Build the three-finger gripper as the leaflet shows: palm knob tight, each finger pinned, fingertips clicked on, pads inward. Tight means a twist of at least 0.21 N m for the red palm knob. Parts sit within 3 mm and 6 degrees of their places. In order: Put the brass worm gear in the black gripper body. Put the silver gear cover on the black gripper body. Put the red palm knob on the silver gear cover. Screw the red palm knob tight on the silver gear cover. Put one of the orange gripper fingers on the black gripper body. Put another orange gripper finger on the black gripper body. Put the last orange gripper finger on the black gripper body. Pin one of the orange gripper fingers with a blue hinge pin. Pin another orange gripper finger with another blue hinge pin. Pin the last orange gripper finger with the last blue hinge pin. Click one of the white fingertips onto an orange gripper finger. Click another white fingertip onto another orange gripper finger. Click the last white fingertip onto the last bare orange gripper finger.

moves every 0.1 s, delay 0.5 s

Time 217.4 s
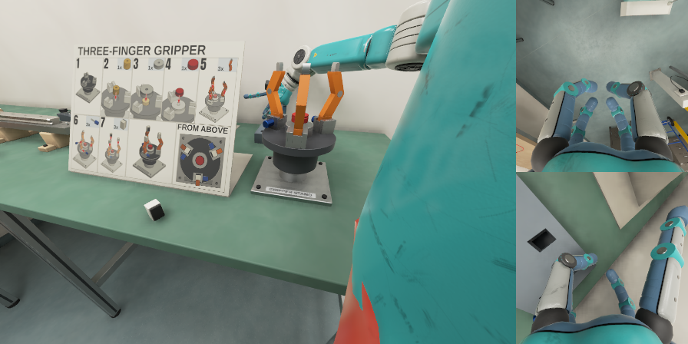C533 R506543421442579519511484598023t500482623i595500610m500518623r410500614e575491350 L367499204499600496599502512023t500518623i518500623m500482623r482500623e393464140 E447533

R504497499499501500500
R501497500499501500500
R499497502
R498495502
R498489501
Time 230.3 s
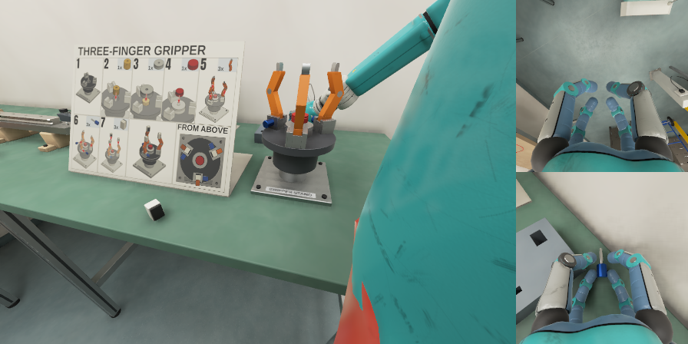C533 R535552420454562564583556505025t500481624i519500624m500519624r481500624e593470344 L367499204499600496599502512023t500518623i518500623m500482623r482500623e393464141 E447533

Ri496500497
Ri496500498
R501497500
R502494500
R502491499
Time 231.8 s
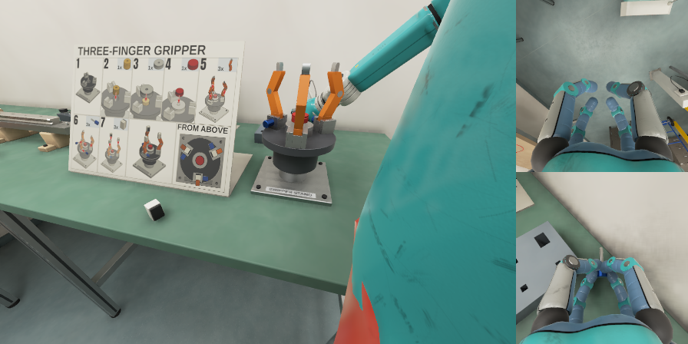C533 R536549419454562564583556505012t500491618i504500617m500517623r484500622e594467343 L367499204499600496599502512023t500518623i518500623m500482623r482500623e393464140 E447533

R507467493
R506457490
R505451488e486446485
R503461490499499500500
R501475494498498499500
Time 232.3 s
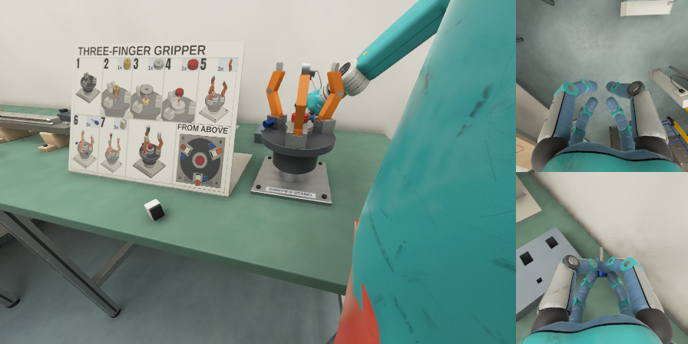C533 R538541417454562564583556505012t500491618i504500617m500517623r484500622e595459342 L367499204499600496599502512023t500518623i518500623m500482623r482500623e393464140 E447533

R500484495498498498500
R498484495498498498500
R498483495498497498500
R499483496498497498500
R499483495498498498500
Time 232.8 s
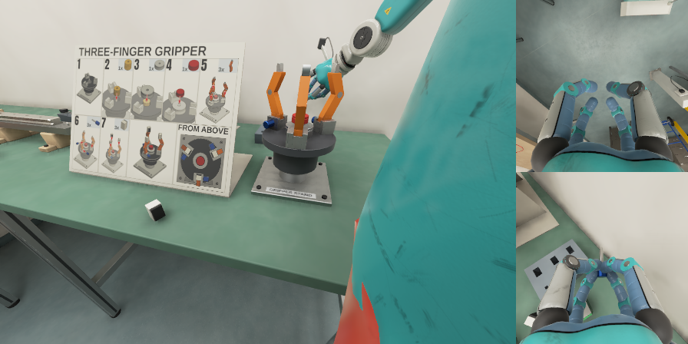C533 R541521412454562563583555506012t500491618i504500617m500517623r484500622e591436336 L367499204499600496599502512023t500518623i518500623m500482623r482500623e393464141 E447533

R496481493497496497500e517506489
R492477491496494496500
R490475491495493496500
R491474491494493495500
R488466488493491494500
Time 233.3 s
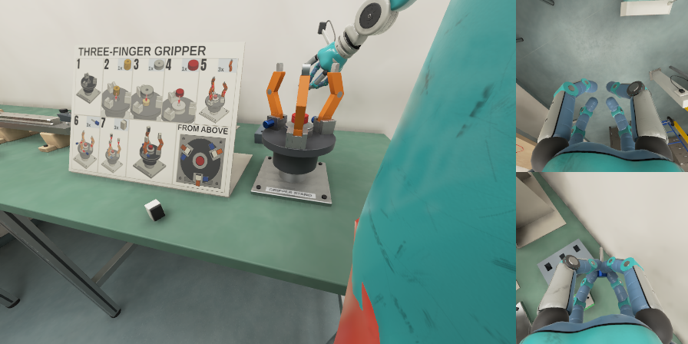C533 R540513409454566559585552508012t500491618i504500617m500517623r484500622e594432330 L367499204499600496599502512023t500518623i518500623m500482623r482500623e392464140 E447533

R484456484492489492500
R484455483492489492500
R487462486492490493500
R492477491495493496500
R497491497
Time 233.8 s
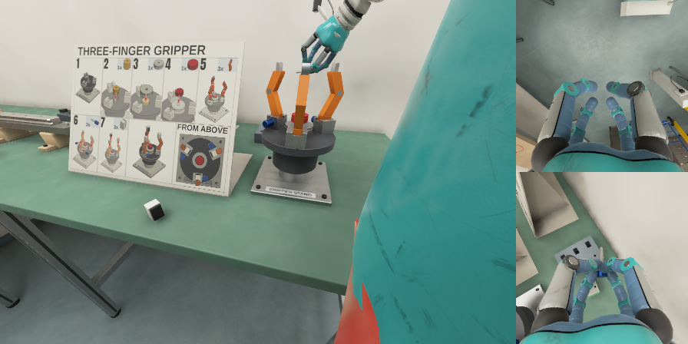C533 R535501404454575547588546514012t500491618i504500617m500517623r484500622e600433326 L367498204498600496599502512023t500518623i518500623m500482623r482500623e393464141 E447533

R500497499
hold
hold
hold
B500500501
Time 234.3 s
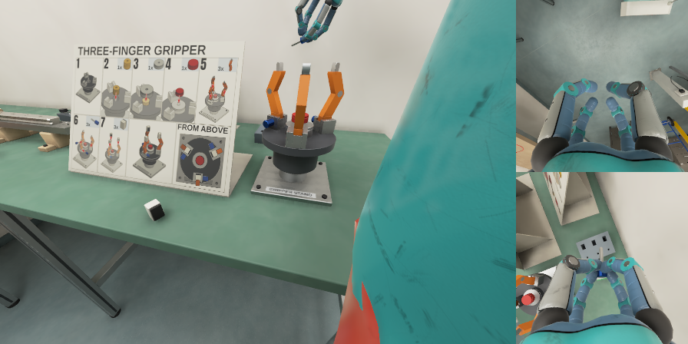C533 R529484397456585530589538524012t500491618i504500617m500517623r484500622e600433326 L367499204499600496599502512023t500518623i518500623m500482623r482500623e393464140 E447533

B499500503
B498500507
B497500511
B496500513
B496501515
B496501517
B495502518
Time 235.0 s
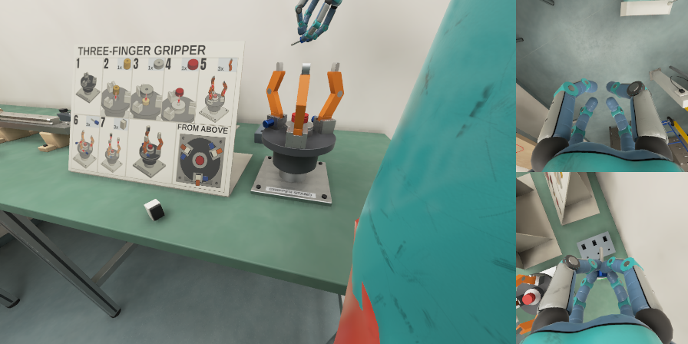C533 R529484397456585530589538524012t500491618i504500617m500517623r484500622e600433326 L367499204499600496599502512023t500518623i518500623m500482623r482500623e393464140 E447533

B494502519
B495503520
R501498499 B495503520
B495504519
B495505520
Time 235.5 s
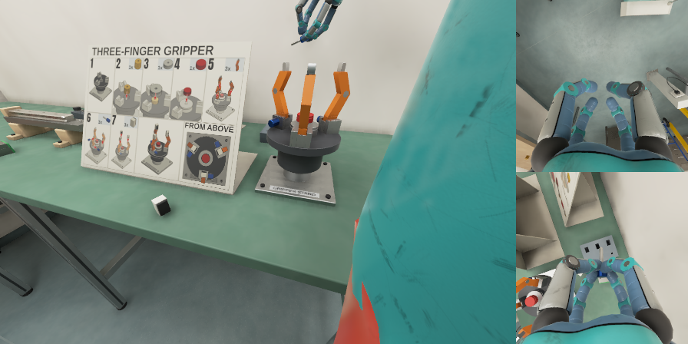C533 R529484397456585530589538524012t500491618i504500617m500517623r484500622e600433326 L367498204498600496599502512023t500518623i518500623m500482623r482500623e393464140 E447533

B495505519
R502499499 B496506517
B496506515
B497507511
B497507508
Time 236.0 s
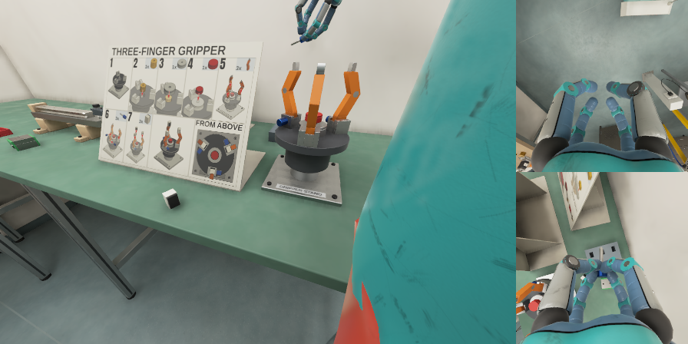C533 R529484397456585530589538524012t500491618i504500617m500517623r484500622e600433326 L367499204499600496599502512023t500518623i518500623m500482623r482500623e393464140 E447533

B497508505
B495508512
B490508528
R500498498 L502498498 B485508548
R501497497500500500500 L503498496 B481508565
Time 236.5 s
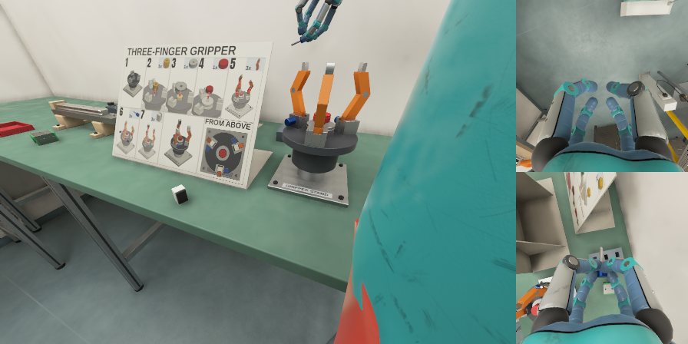C533 R529484397456585530589538524012t500491618i504500617m500517623r484500622e600433326 L367499204499600496599502512023t500518623i518500623m500482623r482500623e393464140 E447533

R500498499 B480509575
R498499501 B482510578
L499499500 B485510569
R500499500 B490512548
R503499500 B498513527
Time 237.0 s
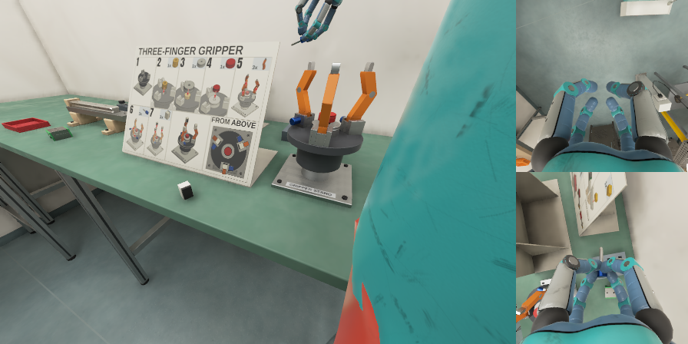C533 R529484397456585530589538524012t500491618i504500617m500517623r484500622e600433326 L367498203499600496599502512023t500518623i518500623m500482623r482500623e393464140 E447533

L499499502 B507514512
R499499501 L497500503 B517514500
B528513488
B538512482
B546511483
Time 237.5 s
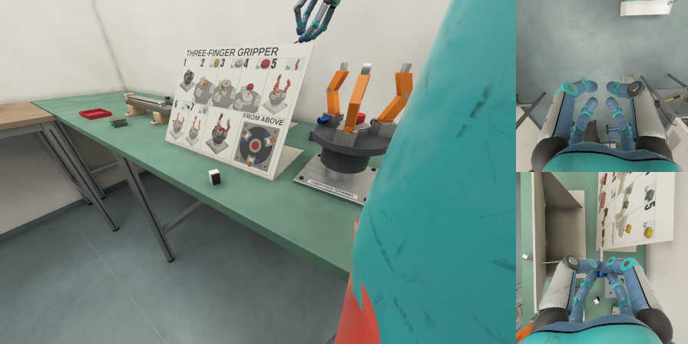C533 R528484397456585530589538524012t500491618i504500617m500517623r484500622e599434327 L367498203498600496599502512023t500518623i518500623m500482623r482500623e392464140 E447533

B554511483
B561510483
B565509484
B567508484
B568507484
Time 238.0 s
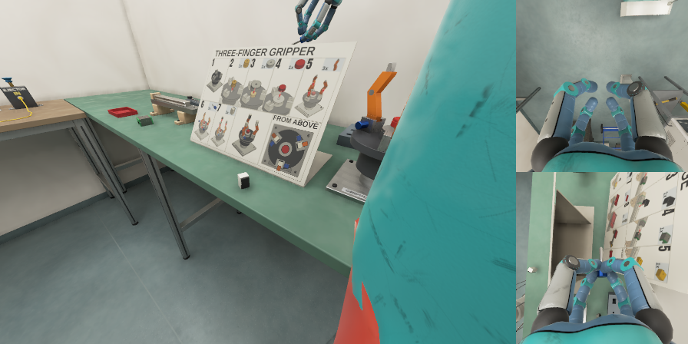C533 R529484397456585530589538524012t500491618i504500617m500517623r484500622e599433326 L367498204498600496599502512023t500518623i518500623m500482623r482500623e392464141 E447533

B568506484
B565505484
B560505484
B555504485
B548504485
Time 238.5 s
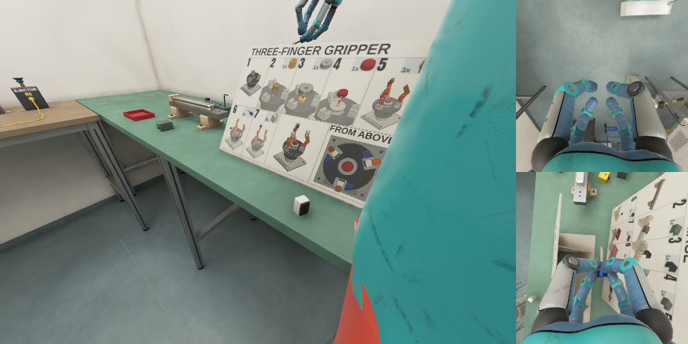C533 R529484397456585530589538524012t500491618i504500617m500517623r484500622e597433328 L367499204499600496599502512023t500518623i518500623m500482623r482500623e390464142 E447533

B538503486
B528503486
B518503486
B509503486
hold
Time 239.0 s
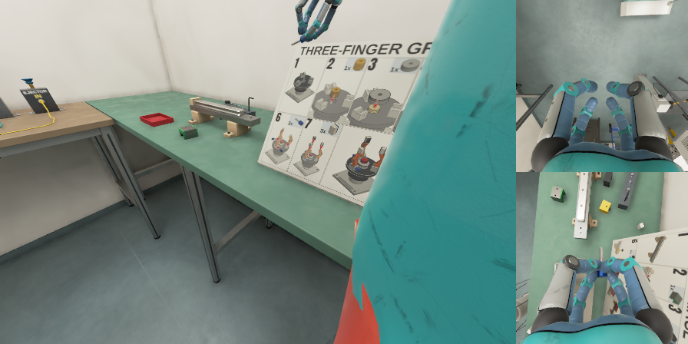C533 R529484397456585530589538524012t500491618i504500617m500517623r484500622e600433326 L367499204499600496599502512023t500518623i518500623m500482623r482500623e393464140 E447533

hold
hold
hold
hold
B500500500
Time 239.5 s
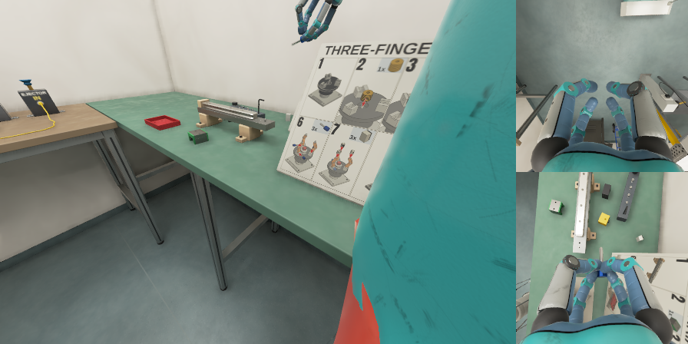C533 R529484397456585530590537524012t500491618i504500617m500517623r484500622e600433326 L367499204499600496599502512023t500518623i518500623m500482623r482500623e393464140 E447533

hold
hold
B501500499
B503500497
B505500495
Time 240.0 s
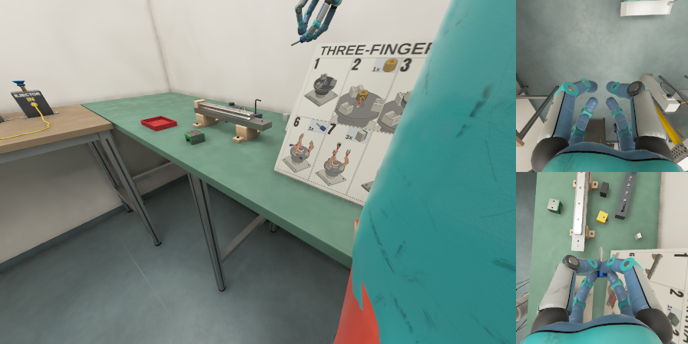C533 R529484397456585530589538524012t500491618i504500617m500517623r484500622e600433326 L367499204499600496599502512023t500518623i518500623m500482623r482500623e393464140 E447533

B506500492
B507500489
B508499488
B509499487
B510498487
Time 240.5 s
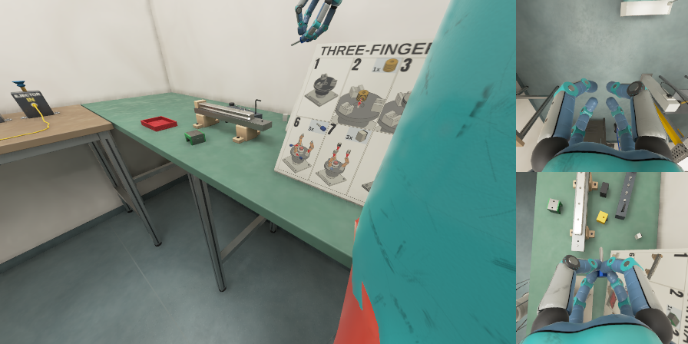C533 R529484397456585530589538524012t500491618i504500617m500517623r484500622e600433326 L367499204498600496599502512023t500518623i518500623m500482623r482500623e392464141 E447533

B511498486
B511498486
B510497487
B510496489
B509496491
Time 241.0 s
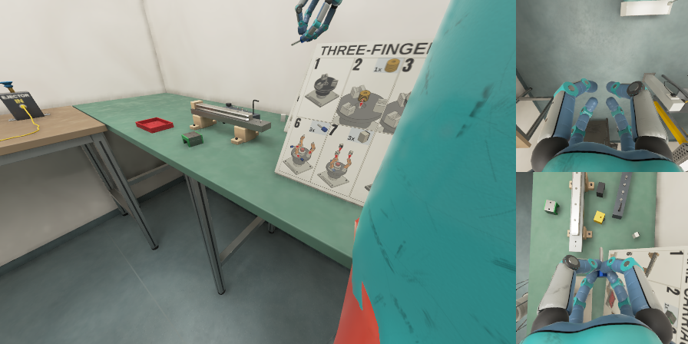C533 R529484397456585530589538524012t500491618i504500617m500517623r484500622e600433326 L367498204498600496599502512023t500518623i518500623m500482623r482500623e393464140 E447533

B508495494
B508495495
B507494496
B505494498
B503494499
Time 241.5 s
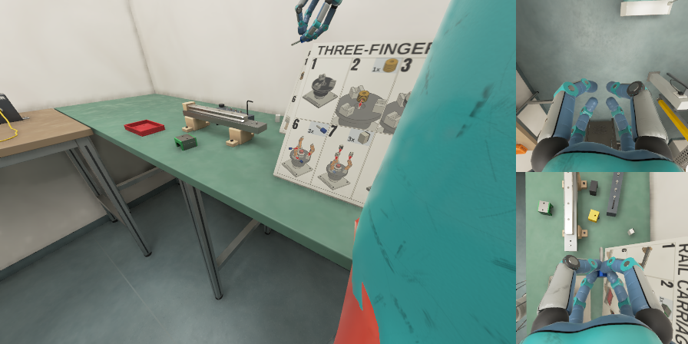C533 R529484397456585530589538524012t500491618i504500617m500517623r484500622e600433326 L367498204499600496599502512023t500518623i518500623m500482623r482500623e393464140 E447533

hold
B505494494
B517494482
B531493468
R499501504 L498500505 B544494464
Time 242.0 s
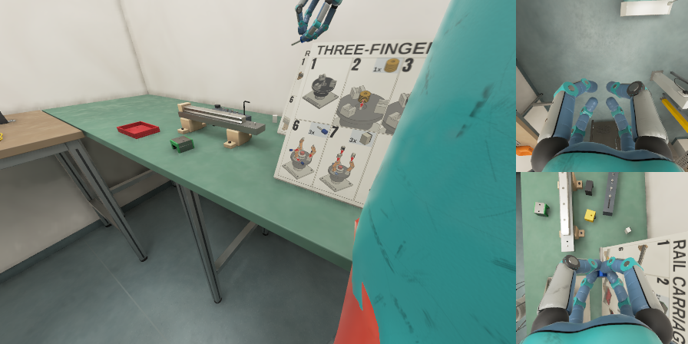C533 R529484397456585530589538524012t500491618i504500617m500517623r484500622e600433326 L367498204499600496599502512023t500518623i518500623m500482623r482500623e393464140 E447533

B552495459
B554495452
B551494456
B543494469
B530493488
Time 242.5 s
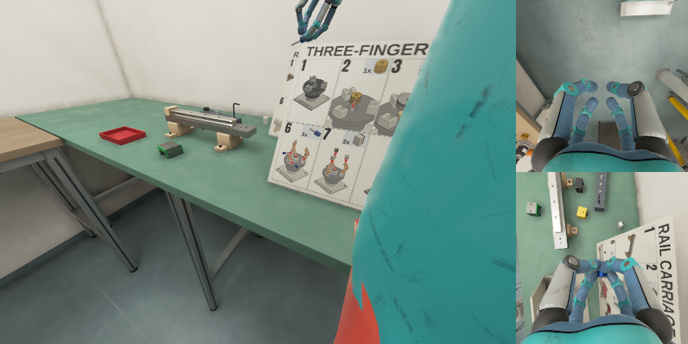C533 R529484397456585530589538524012t500491618i504500617m500517623r484500622e599433327 L367498204498600496599502512023t500518623i518500623m500482623r482500623e392465141 E447533

R500497497 L502497496 B514492507
B503491512
B497492495
B494493476
R501500501 L499500502 B491493460
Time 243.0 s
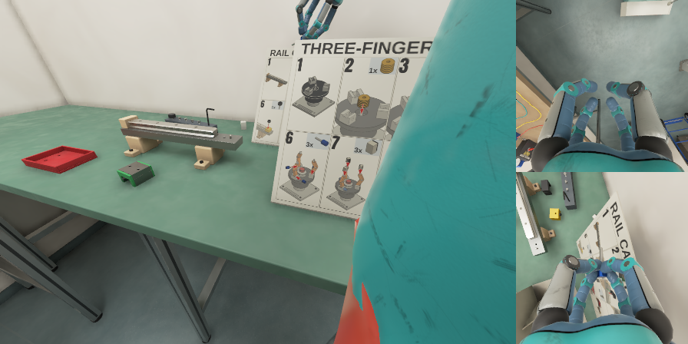C533 R529484397456585530589538524012t500491618i504500617m500517623r484500622e600433325 L367499204499600496599502512023t500518623i518500623m500482623r482500623e393464140 E447533

B488493447
L502497499 B485492437
R503497499 L502497499 B482492425
R502498500 L501498501 B480491412
L500499501 B478491403
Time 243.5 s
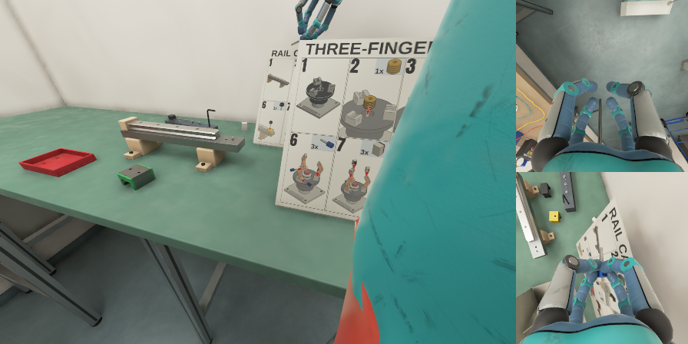C533 R529484397456585530589538524012t500491618i504500617m500517623r484500622e600433326 L367498204498600496599502512023t500518623i518500623m500482623r482500623e393464140 E447533

R501499499 L500499501 B477490396
B476489392
R501498499 B475488390
R500498500500501500500 B474487388
R501498500 L500499500500501500500 B474486388
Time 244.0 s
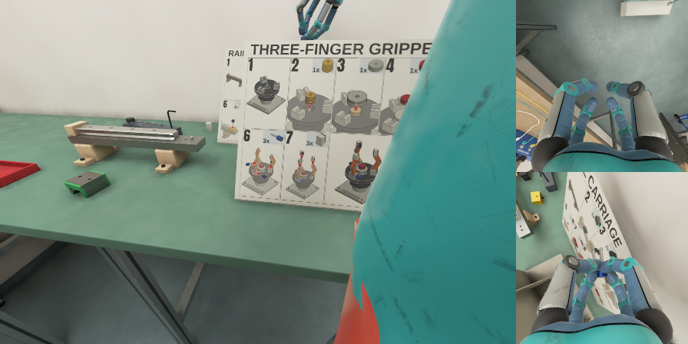C533 R530484397456585530589538524012t500491618i504500617m500517623r484500622e600433326 L367498204499600496599502512023t500518623i518500623m500482623r482500623e392464141 E447533

B474484390
B474483393
B475481395
B477480400
B478478406
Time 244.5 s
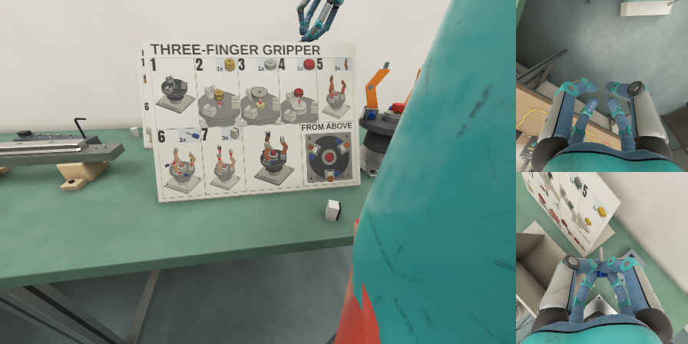C533 R530484397456585530589538524012t500491618i504500617m500517623r484500622e600433325 L367499204499600496599502512023t500518623i518500623m500482623r482500623e392465141 E447533

B480478413
R499498500 L500498499 B482476421
B484475430
R499499500 L500499500 B487474439
L500499499 B490473449
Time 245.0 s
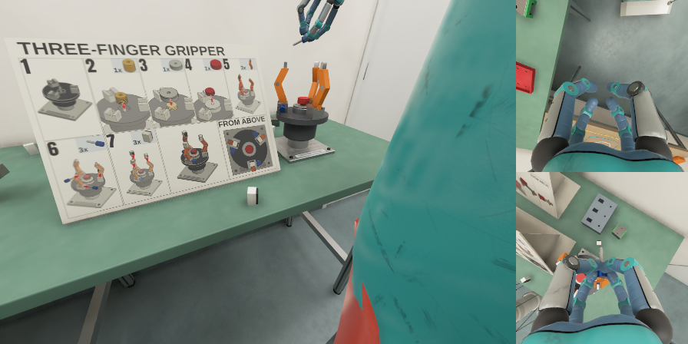C533 R530484397456585530590538523012t500491618i504500617m500517623r484500622e600433326 L367499204499600496599502512023t500518623i518500623m500482623r482500623e392465142 E447533

R499499500500499500500 L500499499500499500500 B494471467
R498499500
R498499501 L500499500
L500498498
R500497499
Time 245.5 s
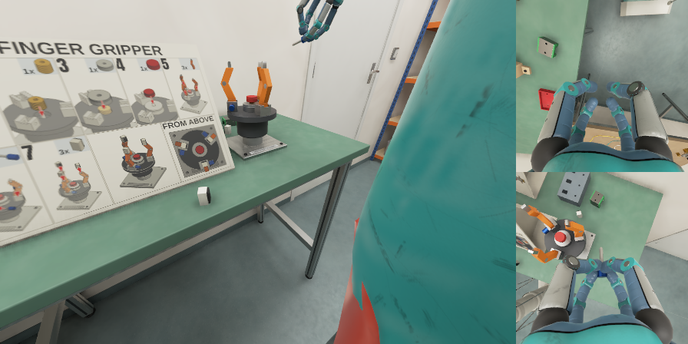C533 R530484397456585530590538523012t500491618i504500617m500517623r484500622e600433326 L367498204498600496599502511023t500518623i518500623m500482623r482500623e392465141 E447533

hold
hold
hold
hold
hold
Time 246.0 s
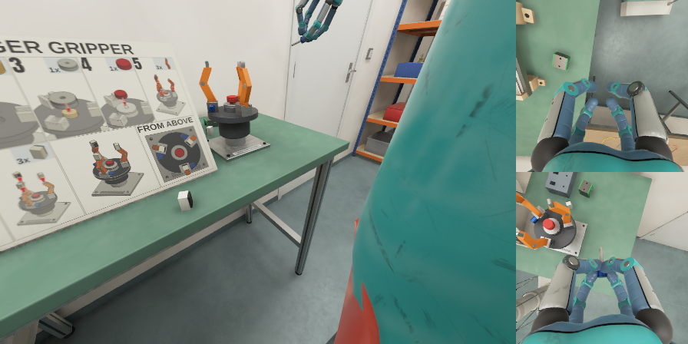C533 R529484397456585530589538524012t500491618i504500617m500517623r484500622e600433326 L367499204499600496599502512023t500518623i518500623m500482623r482500623e393464141 E447533

R499501499500498500500 B500500500
R494509495498490500500
R485519492496481499500
R490523489495477500500 L502498502
R493524487495475502500 L504496502
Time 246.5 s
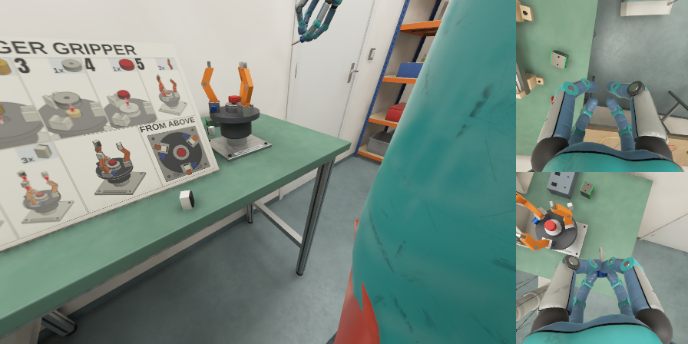C533 R529484397456585530589538524012t500491618i504500617m500517623r484500622e600433326 L367498204498600496599502512023t500518623i518500623m500482623r482500623e392464141 E447533

R486525488496474504500
R481526490497474505500 L499500500
R481526490497474507500 L500499498
R483525488498474508500
R484526488498475510500 L502498497
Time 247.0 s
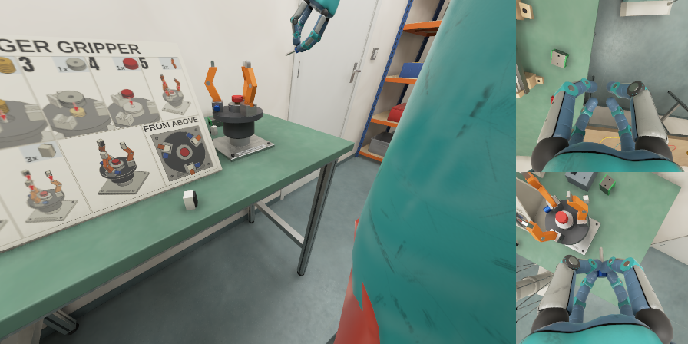C533 R525491394452586515582539542012t500491618i504500617m500517623r484500622e598437330 L367498204499600496599502512023t500518623i518500623m500482623r482500623e393464141 E447533

R482526489498476511500
R482526489499477513500
R483526488499478514500
R486523489500480515500
R487520491500483514500 L501498499
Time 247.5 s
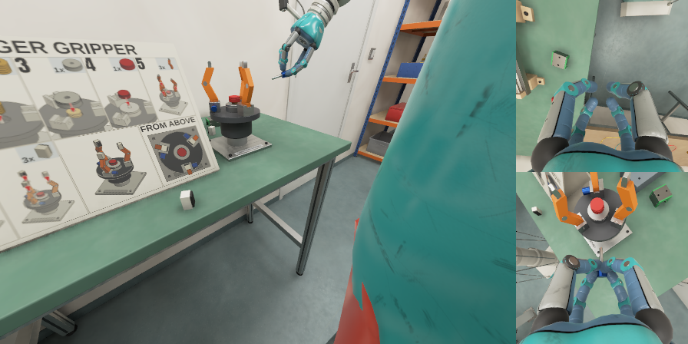C533 R517504388443581487553548570012t500491618i504500617m500517623r484500622e592447340 L367498204499600496599502512023t500518623i518500623m500482623r482500623e392464141 E447533

R492511494500490508500
hold
R501498499
R501498499500500500500
R501499500
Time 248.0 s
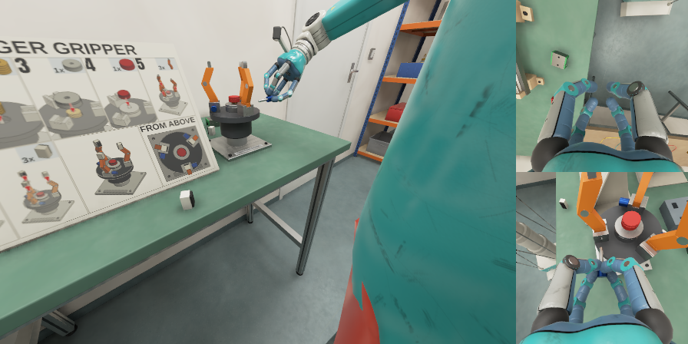C533 R506520381437565457502557582012t500491618i504500617m500517623r484500622e582460349 L367498204499600496599502512023t500518623i518500623m500482623r482500623e392464141 E447533

R500499500
R497498500
R494497501499500501500
hold
R499497500
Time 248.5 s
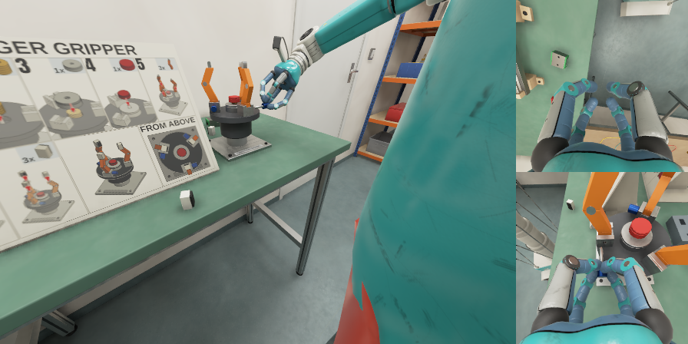C533 R504523379437560451491557582012t500491618i504500617m500517623r484500622e579465351 L368498204499600496599502512023t500518623i518500623m500482623r482500623e392464141 E447533

hold
hold
hold
hold
R499498499500501501500
